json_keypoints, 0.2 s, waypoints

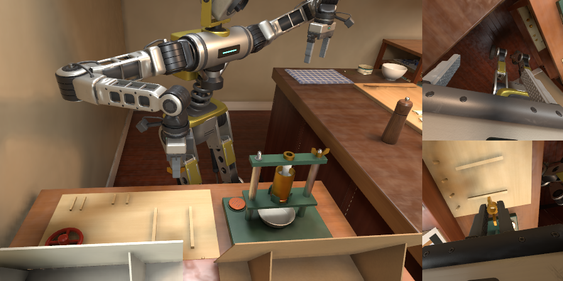R 292 -404 207, 0 0 -100, -78 63 0, 18. L 318 256 411, 0 0 -100, 0 -100 0, 110. Base. Camera 775 -802 703, -57 63 -54, 72 69 5
{"right": {"points": [292.5, -403.3, 327.0, 306.8, -415.4, 207.0, 277.3, -391.6, 207.1]}, "left": {"points": [317.8, 256.2, 530.5, 318.0, 191.2, 410.5, 317.8, 321.2, 410.5]}, "base": [0.0, 0.0, 0.000]}

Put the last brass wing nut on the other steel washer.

{"right": {"points": [324.3, -372.7, 358.0, 335.5, -381.8, 238.0, 312.3, -363.1, 238.1]}, "left": {"points": [317.6, 256.3, 530.8, 317.8, 191.2, 410.8, 317.6, 321.2, 410.7]}}
